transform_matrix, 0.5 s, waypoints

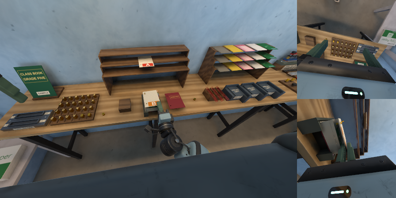R 473 -112 950, 100 3 -1, 1 4 100, 7. L 384 368 1172, 0 0 -100, 0 100 0, 110. Base. Head -8 49. Camera 158 -11 1372, 65 -9 -76, -14 -99 0
right matrix: -0.026 0.008 1.000 0.473 0.999 0.045 0.025 -0.112 -0.044 0.999 -0.009 0.950; gripper: 0.007
left matrix: -1.000 -0.003 0.001 0.384 -0.003 1.000 0.002 0.368 -0.001 0.002 -1.000 1.172; gripper: 0.110
base: 0.000 0.000 0.000
head: -0.141 0.857

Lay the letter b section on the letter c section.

right matrix: -0.026 0.008 1.000 0.464 0.999 0.040 0.025 -0.140 -0.039 0.999 -0.009 0.955; gripper: 0.008
left matrix: -1.000 -0.003 0.001 0.383 -0.003 1.000 0.002 0.368 -0.001 0.002 -1.000 1.172
